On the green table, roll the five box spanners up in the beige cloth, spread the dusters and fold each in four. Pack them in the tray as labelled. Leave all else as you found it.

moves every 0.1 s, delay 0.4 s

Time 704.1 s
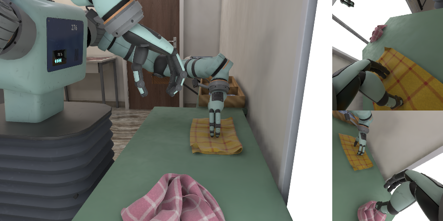C517 R494522360500600500596500527035t513516604i518563605m503563605e421475299 L533569431500600500515500599057t512496604i518425605m503426605e493529509

L499501501
L499501500
L499501500
L499501501m501499500
Lt500498500i500502500m501501500
L500501501t500494500i500503500m500502500
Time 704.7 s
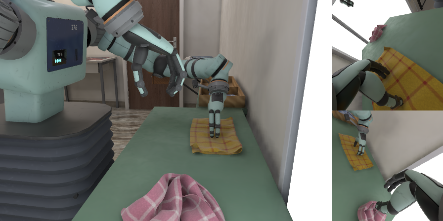C517 R494522360500600500596500527035t513516604i518563605m503563605e421475299 L533569431500600500515500599057t512496604i518425605m503426605e492529509

Lt501488500i499507500m500504500
L499501501t501485499i499509500m500506500
Lt501486499i500510500m500506500
Lm500506500
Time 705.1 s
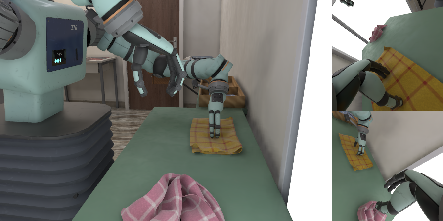C517 R494522360500600500596500527035t513516604i518563605m503563605e421475299 L533569431500600500515500599054t512494604i518427605m503427605e492529509

Lt500496500
L499501501t500501500i500502500m500502500
Lt499507501i500499500m500498500
Lt499510501i500496500m500496501
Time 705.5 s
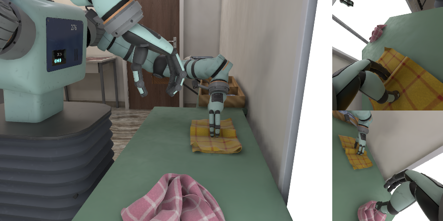C517 R494522360500600500596500527035t513516604i518563605m503563605e421475299 L533569431500600500515500599034t513480604i518434605m503433605e492529509

Lt500510501
Lt500509500i500496500m500496500
Lt500507500i500497500
Lt500505500
Lt500501500i500499500
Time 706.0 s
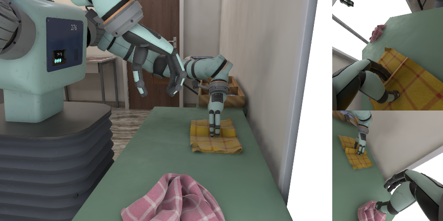C517 R494522360500600500596500527035t513516604i518563605m503563605e421475299 L533569431500600500515500599041t513487605i518433605m503433605e492529509

Lt501492500i500504500m500502500
Lt501483498i500510499m500505500
Lt502475495i500515498m500508499
L500501500t502477495i500514498m500509499
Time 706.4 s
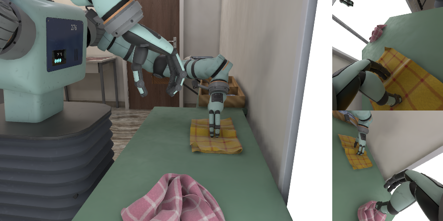C517 R494522360500600500596500527035t513516604i518563605m503563605e421475299 L533569431500600500515500599048t512491605i518431605m503431605e492529509

Lt501489498
L499500501t499500501i500503500m500504500
L499501501t499505502
Lt499506502i500499501m500502501
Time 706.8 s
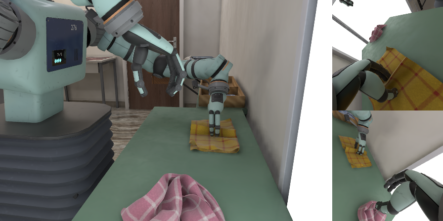C517 R494522360500600500596500527035t513516604i518563605m503563605e421475299 L533570430500600500515500599016t514470601i518444604m503439604e492529509

L499501502t499505502
Lt499504502i500498501
Lt500506501i500496501m500499501
Lt500510501i500493501m500496501
Lt499513501i500491501m500494501
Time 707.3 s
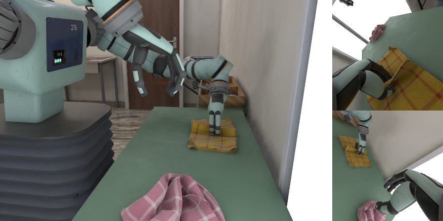C517 R494522360500600500596500527035t513516604i518563605m503563605e421475299 L533569430500600500515500599013t513471603i518447604m503443604e492529509

L499502501t499512502i500491501m500494501
Lt500510501i500492501m500494501
Lt500508501i500493501
L500502501m500496500
Lt500503500i500497500m500499500
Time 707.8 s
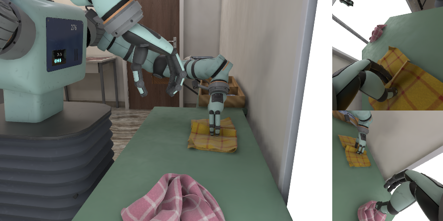C517 R494522360500600500596500527035t513516604i518563605m503563605e421475299 L533569431501600500515500599026t513479604i518441605m503440605e492529509

L499501501t500499500i500499500m500499500
Lt501491499i500505499m500503500
L499502501t501483497i500511498m500506499
Lt502475493i500515496m500508498
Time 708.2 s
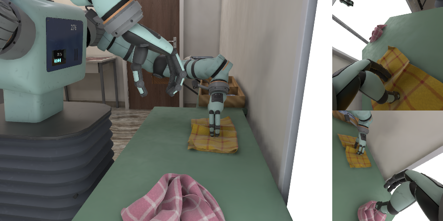C517 R494522360500600500596500527035t513516604i518563605m503563605e421475299 L533569430500600500515500599037t512486605i518436605m503436605e493529508

Lt502482495i500511498
Lt501494499i500505500m500504500
Lt500503502i500500501m500501501
L500501501t499505503
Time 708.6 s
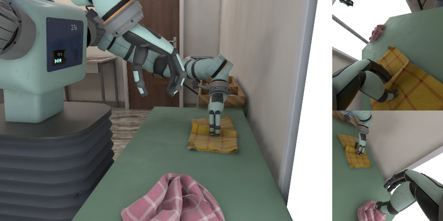C517 R494522360500600500596500527035t513516604i518563605m503563605e421475299 L533570430500600500515500599014t513471602i517446603m503441604e492529509

Lt500505502i500499501m500500501
Lt500504501i500498501
Lt500505501
Lm500500501
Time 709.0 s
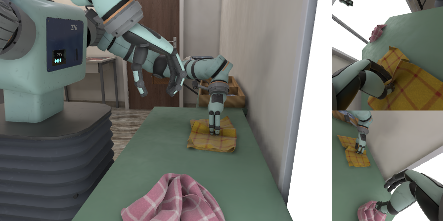C517 R494522360500600500596500527035t513516604i518563605m503563605e421475299 L533570430500600500515500599008t513467602i518449603m503445604e492529508

Lt499504501i500497501
hold
Lt500502501i500498501
L499501501t500498500i500501500m500501500
Lt500493499i500503500m500503500
Lt501493498i500504499
L499500501t501493498i500504499m500503500
Li500504499m500503500
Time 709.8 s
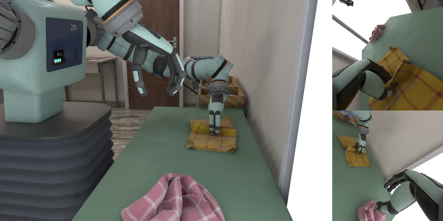C517 R494522360500600500596500527035t513516604i518563605m503563605e421475299 L533569430500600500515500599011t513471603i518449604m503445604e492529508

hold
Lt500496499i500503499
L500500502m500502500
L500501502
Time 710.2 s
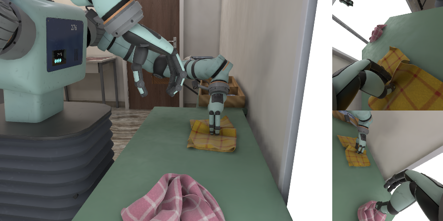C517 R494522360500600500596500527035t513516604i518563605m503563605e421475299 L533570430500600500515500599002t514465602i518452604m503449604e493529508

Lt500496499i499504499
hold
hold
Lt500495499i500504499m500502500
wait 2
Lt500494498i500505498m500503499
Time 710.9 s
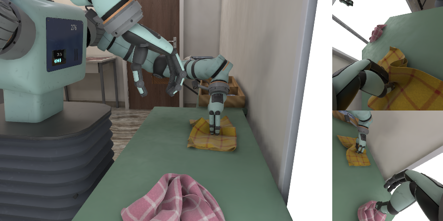C517 R494522360500600500596500527035t513516604i518563605m503563605e421475299 L533569430500600500515500599000t513464603i518452604m503451604e492529508

L499501501
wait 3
L500494501
L500488502
L499484502
L499483501
L499483501
L499483501
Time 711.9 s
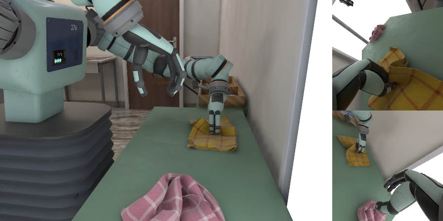C517 R494522360500600500596500527035t513516604i518563605m503563605e421475299 L534568430500600500515500599000t513464603i518452604m503451604e493528509

L499480501501499501500
L500477500501498501500
L499476500500498500500
L499475500499498500500
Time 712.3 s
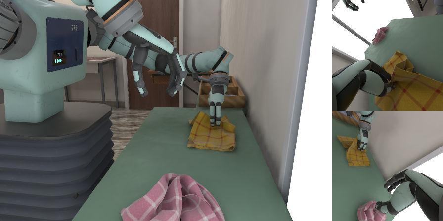C517 R494522360500600500596500527035t513516604i518563605m503563605e421475299 L533560431501600500515500599000t513464603i518452604m503451604e495525510

L499475500499498500500
L500475500500498500500
L500475501500498500500
L499475500500498500500
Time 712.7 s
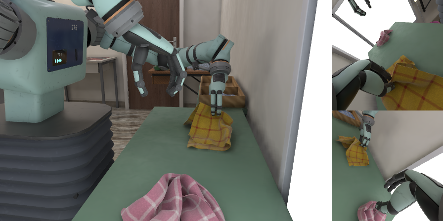C517 R494522360500600500596500527035t513516604i518563605m503563605e421475299 L534552430500600501512499599000t513464603i518452604m503451604e497519511

L499476500500498500500
L499477500
L499485501500499500500
L499495501
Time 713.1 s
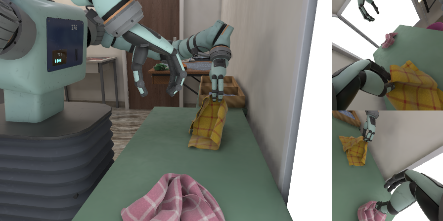C517 R494522360500600500596500527035t513516604i518563605m503563605e421475299 L534541430500600500509500600000t513464603i518452604m503451604e499513512

hold
hold
hold
hold
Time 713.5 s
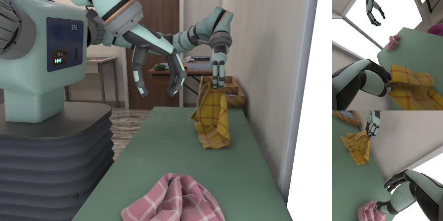C517 R494522360500600500596500527035t513516604i518563605m503563605e421475299 L534534430500600501507499600000t513464603i518452604m503451604e500509512

hold
hold
L509503499500498500500
L519507498499495500500
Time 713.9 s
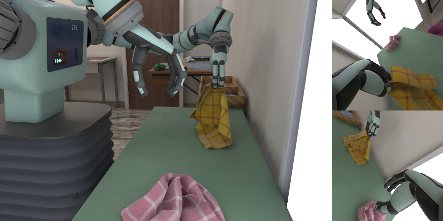C517 R494522360500600500596500527035t513516604i518563605m503563605e421475299 L534534430500600501507499600000t513464603i518452604m503451604e500509512

L522508497499494500500
L521509497500495500500
L517512498500495499500
L513514499500496499500
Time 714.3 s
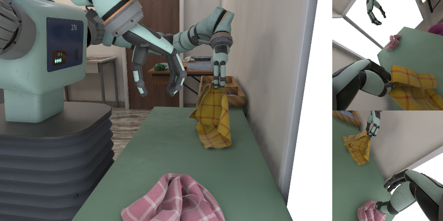C517 R494522360500600500596500527035t513516604i518563605m503563605e421475299 L537535429500600500505500600000t513464603i518452604m503451604e501510510

L512515499500496499500
L512515499500496499500
L512515499500496499500
L511515499500496499500
